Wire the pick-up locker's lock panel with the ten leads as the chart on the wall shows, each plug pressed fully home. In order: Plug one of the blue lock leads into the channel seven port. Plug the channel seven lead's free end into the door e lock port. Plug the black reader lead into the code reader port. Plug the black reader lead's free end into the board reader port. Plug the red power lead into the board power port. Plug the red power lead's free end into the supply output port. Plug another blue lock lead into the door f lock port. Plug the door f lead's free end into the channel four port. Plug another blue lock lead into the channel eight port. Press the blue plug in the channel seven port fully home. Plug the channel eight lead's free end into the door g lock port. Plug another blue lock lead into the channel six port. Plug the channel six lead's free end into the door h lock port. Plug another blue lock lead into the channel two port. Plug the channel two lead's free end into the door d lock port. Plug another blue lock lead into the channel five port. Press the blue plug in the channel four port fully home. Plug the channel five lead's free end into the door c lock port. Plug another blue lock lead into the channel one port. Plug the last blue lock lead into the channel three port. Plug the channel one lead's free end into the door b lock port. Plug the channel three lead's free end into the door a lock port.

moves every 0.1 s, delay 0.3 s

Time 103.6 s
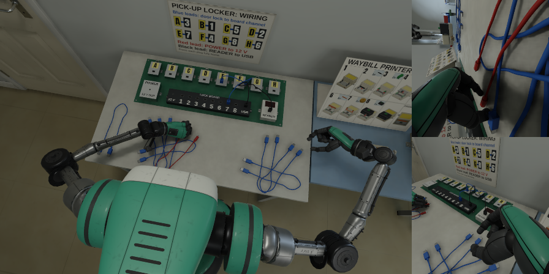C571 R596712316438578491482497598011t515528624i515566625m507543574r490540566l479540559e599704226 L473763353530571564409500542015t514474624i515432625m506457574r490460566l479461559e365713296

Lt501494500i500505500
Lt501494500i500505500
Lt501494500i500505500
Lt501494500i500505500
Lt501494500i500505500
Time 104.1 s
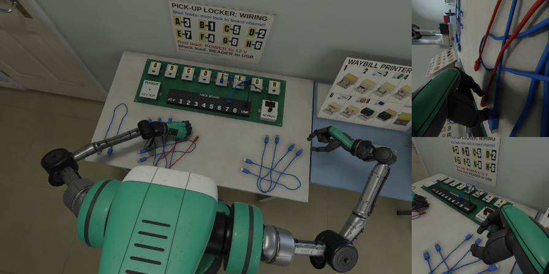C571 R596712316438578491482497598011t515528624i515566625m507543574r490540566l479540559e599704226 L473763353530571564409500542011t514471625i515435626m506457574r490460566l479461559e365713296

Lt501494500i501506500
Lt501493500i501506500
Lt501495498i501504498
Lt501491497i501508497m500500497r500500498l500500498
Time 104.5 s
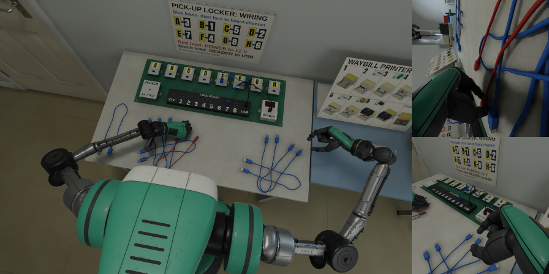C571 R596712316438578491482497598011t515528624i515566625m507543574r490540566l479540559e599704226 L473763353530571564409500542003t514466625i515440626m506457574r490460566l479461559e365713296

Lt501490496i501510496r500500497l501500497
Lt501494498i501507498m500500497
Lt501495498i501506498m500500497r500500497l501499497
Lt501496499i501505499m500500497r500500497
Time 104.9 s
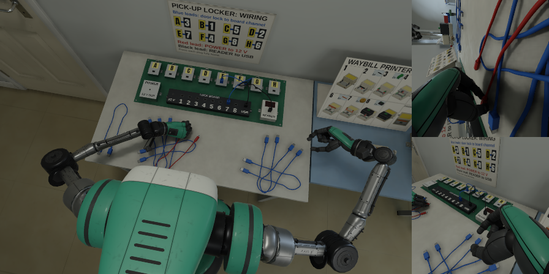C571 R596712316438578491482497598011t515528624i515566625m507543574r490540566l479540559e599704226 L473763353530571564409500542000t515464625i516441626m506457573r490460565l478461558e365713296

Li501506498m500500497r500499498l500499498
L500498500t501494498i501507498m500500497r500499498
L500488501t500492498i501508498m500500497r500499498l500500499
L498475501t501493498i501506498l500500499
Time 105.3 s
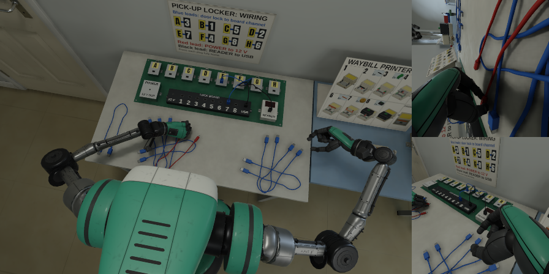C571 R596712316438578491482497598011t515528624i515566625m507543574r490540566l479540559e599704226 L473763353530571564409500542001t515464625i516441626m506456570r490460561l479460555e365713296

L493463502t501495499i501504499
L486456504
L479450508500499500500m500500501r500500501l500500501
L474448512501498500500t500494498i500506498
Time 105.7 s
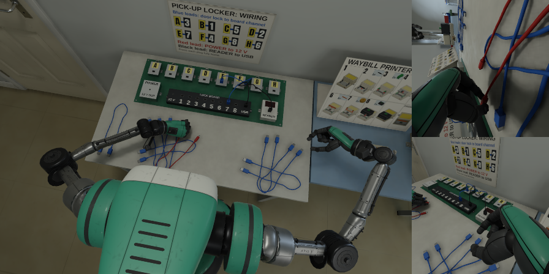C571 R596712316438578491482497598011t515528624i515566625m507543574r490540566l479540559e599704226 L472756353530571564409500542001t515465625i516441626m506456567r490459559l479460554e363710296

L471448517501498500500t500493498i501507498r500499500
L470449521502497500500t500492498m500500499r500499499l500500499
L471450524502496500500i501508497m500499498r500499498l500499498
L471451525502496500500t501491497i501509497m500500497r499499498
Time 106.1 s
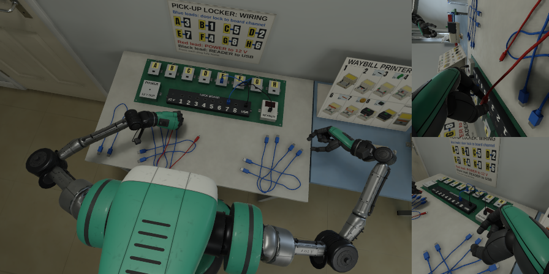C571 R596712316438578491482497598011t515528624i515566625m507543574r490540566l479540559e599704226 L463736357529570565408500540001t515465625i516441626m506456567r490459560l478460554e358700292

L470452526503496500500m500500497r499499498l500499498
L469453525503496500500m500500498
L468454523503495499500t501493498i501507498r500500499
L467454521503495499500t500495499i500504499m500500501r500501500l501501501e499488500
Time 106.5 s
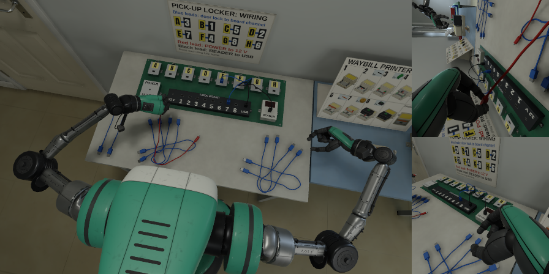C571 R596712316438578491482497598011t515528624i515566625m507543574r490540566l479540559e599704226 L451716366525568568407499536001t515464625i516441625m506456565r490458558l478459553e356694290

L466453519504495500500i501505499m500500502r500501502l501501502
L465452516504495500500t500495499m500500503
L464453512503495500500r500500502
L464453509503494500500t500497499i500503499m500500502l501500501
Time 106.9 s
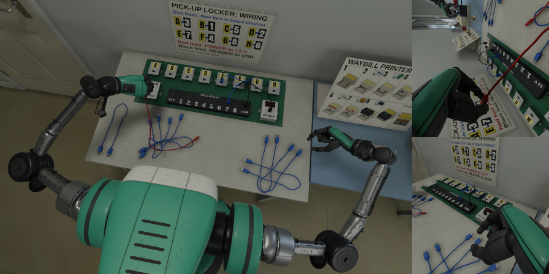C571 R596712316438578491482497598011t515528624i515566625m507543574r490540566l479540559e599704226 L437696375522565573405498530001t515464625i516441626m506456564r490458557l478459552e355690290

L464452507504494500500t501497499i500502499
L465451507504494500500t500498501i500502501m500501507r500502507l500502506
L466451507504494500500i500501501m500501507
L474452505504494500500t500498501i500502501r500501505e507489511
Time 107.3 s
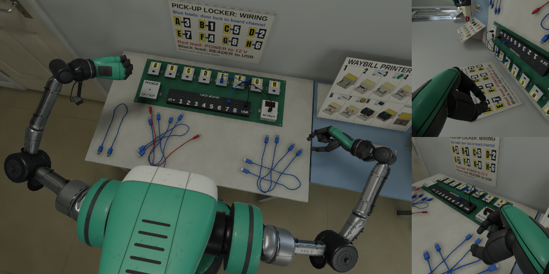C571 R596712316438578491482497598011t515528624i515566625m507543574r490540566l479540559e599704226 L422676380516561577403497522000t515460623i516446624m506456567r490458560l479459554e355687291

L498461498504494500500t501497499i501504499e506488509
L522471491504494500500t501492497i502509497m500500498r500499498l501499498
L524486492t501490497i502510497m500500497r500500497
L512495496t500494498i500505498m500500497r500500497l501499497
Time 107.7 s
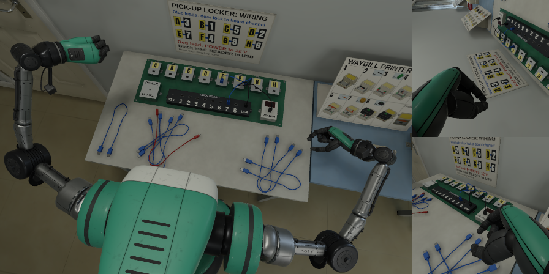C571 R596712316438578491482497598011t515528624i515566625m507543574r490540566l479540559e599704226 L410656382510557582401497515000t515459625i516446626m506457574r490460566l478461560e358682295

L501500500m500500497r500500497l500500497
Lt500496499i500504499m500500497l500500498
Lt500498499i500499500m500500499r500500499l500500499
Lm500500502r500500502l500500502
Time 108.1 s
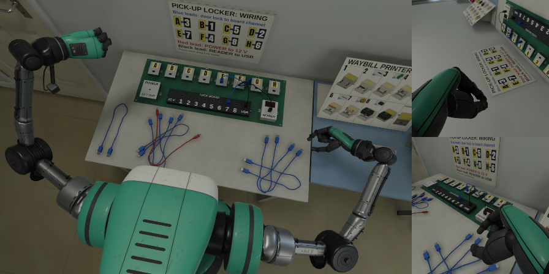C571 R596712316438578491482497598011t515528624i515566625m507543574r490540566l479540559e599704226 L417651380507554584401496510000t515458625i517448626m506457571r490460563l479460557e359681297

Lt501495498i501502499
Lt501496499i501500500r500500502
Lt501496499i500499500m500500502r500500502l501500501
Ll501500501
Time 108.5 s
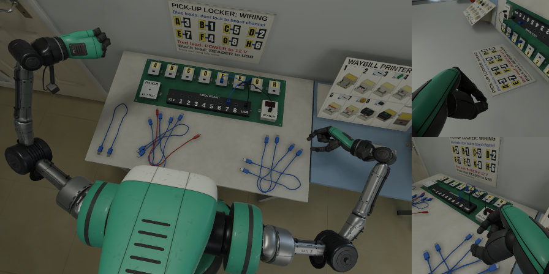C571 R596712316438578491482497598011t515528624i515566625m507543574r490540566l479540559e599704226 L417651380507554584401496510000t514461625i517449625m506457571r490460563l478461557e359681297

Lt500497499m500500502l501500501
Li500498500r500500501l500500501
hold
hold
Li500499500
hold
hold
hold
hold
Li500498500
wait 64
Li500499500
hold
hold
hold
Li499498500
hold
Li500498500
hold
hold
hold
hold
hold
hold
hold
hold
Lt500497499
hold
hold
hold
hold
hold
hold
hold
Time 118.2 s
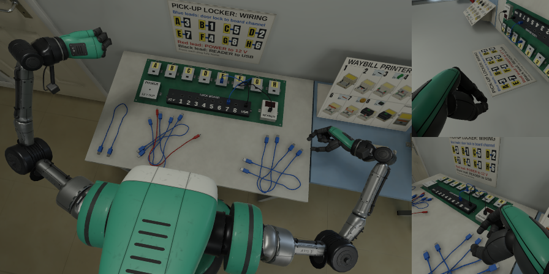C571 R596712316438578491482497598011t515528624i515566625m507543574r490540566l479540559e599704226 L417651380507554584401497510000t514461625i518450625m506457574r490460566l479461559e359681297

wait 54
L508509494500502501500
L516520487499503502500t500502499i499493501
L524532480498506504500t500511500i498483502
L530539476497509506500t500516499i497479501l500500501
L534545474497512507500i498483500m500500501
L535546473496513507500i499490498
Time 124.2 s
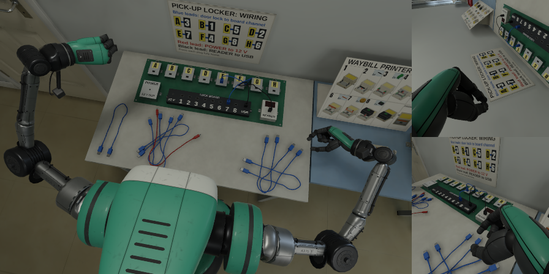C571 R596712316438578491482497598011t515528624i515566625m507543574r490540566l479540559e599704226 L421657377508555583401495513000t514462624i517449626m506457574r490460566l479461559e358682295

L535547473495515506500t501502500
L535547473495516506500
L535547473495517505500e502506503
L534546473495518504500
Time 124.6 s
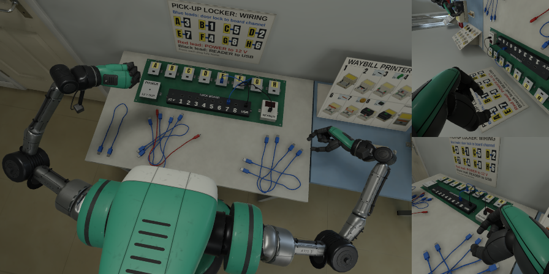C571 R596712316438578491482497598011t515528624i515566625m507543574r490540566l479540559e599704226 L437678365517561577407485532019t514477624i515429626m506457575r490460566l478461560e355686291

L533546474494518502500
L533548475494518500500
L533549475494517499500
L532550476495517498500
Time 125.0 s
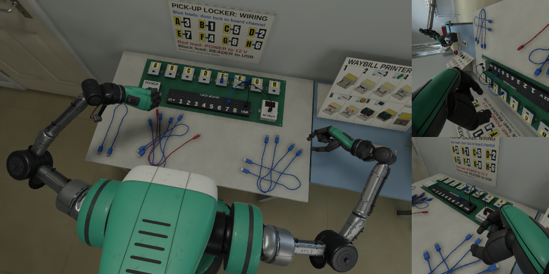C571 R596712316438578491482497598011t515528624i515566625m507543574r490540566l479540559e599704226 L452698354531567567418483555019t515477624i515429626m506457575r490460566l478461560e357690293

L530552477495516497500
L528554478494514496500e511522508
L525556481495512496500e511523506
L521557485496511496500e511524504
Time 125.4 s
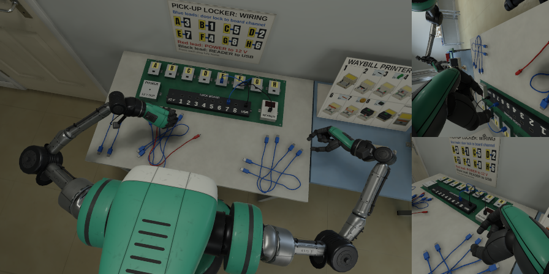C571 R596712316438578491482497598011t515528624i515566625m507543574r490540566l479540559e599704226 L465716344546571554432489572019t515477624i515429626m506457575r490460566l478461560e359696296

L516553491497508497500t500499501
L513545496498505497500
L512535500499503498500t500499500
L509525502
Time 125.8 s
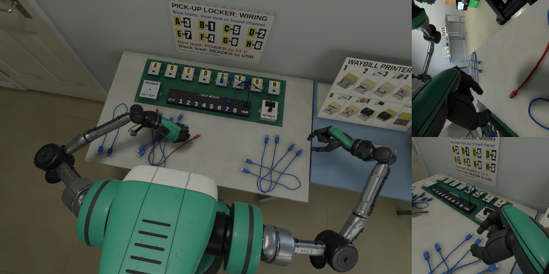C571 R596712316438578491482497598011t515528624i515566625m507543574r490540566l479540559e599704226 L476742337558571539446498584019t515477624i515429626m506457575r490460566l478461560e365708299

L505514502
hold
hold
hold
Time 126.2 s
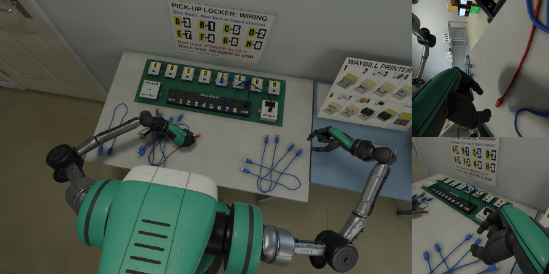C571 R596712316438578491482497598011t515528624i515566625m507543574r490540566l479540559e599704226 L480753337561570537448500586018t515476624i515429626m506457575r490460566l478461560e369714300

hold
hold
L500499501
hold
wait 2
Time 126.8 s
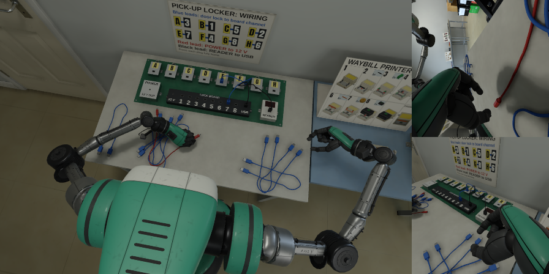C571 R596712316438578491482497598011t515528624i515566625m507543574r490540566l479540559e599704226 L480753337561570537448500585018t515476624i515429626m506457575r490460566l478461560e369714300

L505507502500501500500t500499500i500502499
L509515504500502500500t500495499i500507498m500500498r500500499l501500499
L511520505t500499500i500501500m500500499r500500501l501500500
L510519505500502500500t500496499i500504499m500500499r500500499l501500499
L508515503t501494499i501505499m500500497r500500497l500500497
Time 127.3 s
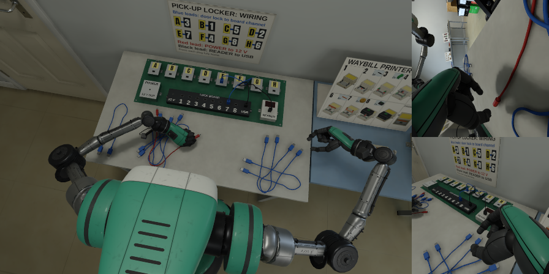C571 R596712316438578491482497598011t515528624i515566625m507543574r490540566l479540559e599704226 L482756338561570536449500586016t515475624i515431625m506457574r490460566l478461560e371716301

L506511502i501507499r500500497l500500497
L503506501t500496499m500500497r500500497
Lt499505502i499494502m500500502r500500502l500500502
Lt499507502r500500502l500500502
